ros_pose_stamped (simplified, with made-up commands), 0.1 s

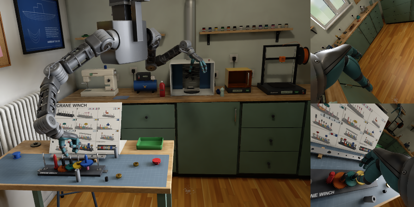R 149 -632 106, -2 5 -100, 0 100 5, 31, tips 14 24 124, 25 70 125, 6 71 125, -10 41 59. L 303 438 354, 0 0 -100, -100 0 0, 96, tips 15 12 123, 21 -106 124, 4 -106 125, -13 -107 122. Base. Camera 1159 -1285 660, -57 77 -28, 81 58 -5
right_pose: {position: {x: 0.1485, y: -0.6318, z: 0.1059}, orientation: {x: 0.003, y: -1.000, z: -0.023, w: 0.011}}
right_gripper: {position: 0.0311}
right_thumb: {thumb_x: 0.0144, thumb_y: 0.0244, thumb_z: 0.1236}
right_index: {index_x: 0.0245, index_y: 0.0703, index_z: 0.1250}
right_middle: {middle_x: 0.0062, middle_y: 0.0708, middle_z: 0.1249}
right_ring: {ring_x: -0.0100, ring_y: 0.0411, ring_z: 0.0589}
left_pose: {position: {x: 0.3029, y: 0.4384, z: 0.3536}, orientation: {x: 0.707, y: -0.707, z: 0.001, w: 0.001}}
left_gripper: {position: 0.0960}
left_thumb: {thumb_x: 0.0150, thumb_y: 0.0120, thumb_z: 0.1231}
left_index: {index_x: 0.0211, index_y: -0.1057, index_z: 0.1242}
left_middle: {middle_x: 0.0040, middle_y: -0.1062, middle_z: 0.1253}
left_ring: {ring_x: -0.0126, ring_y: -0.1069, ring_z: 0.1215}
base: {forward: 0.0000, left: 0.0000, turn_left: 0.000}

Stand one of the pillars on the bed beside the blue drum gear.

right_pose: {position: {x: 0.1622, y: -0.5982, z: 0.1239}, orientation: {x: 0.002, y: -1.000, z: -0.019, w: 0.010}}
right_gripper: {position: 0.0363}
right_thumb: {thumb_x: 0.0152, thumb_y: 0.0217, thumb_z: 0.1234}
right_index: {index_x: 0.0240, index_y: 0.0726, index_z: 0.1249}
right_middle: {middle_x: 0.0062, middle_y: 0.0727, middle_z: 0.1249}
right_ring: {ring_x: -0.0100, ring_y: 0.0406, ring_z: 0.0642}
left_pose: {position: {x: 0.3029, y: 0.4388, z: 0.3538}, orientation: {x: 0.707, y: -0.707, z: 0.000, w: 0.000}}
base: {forward: 0.0001, left: 0.0000, turn_left: 0.000}
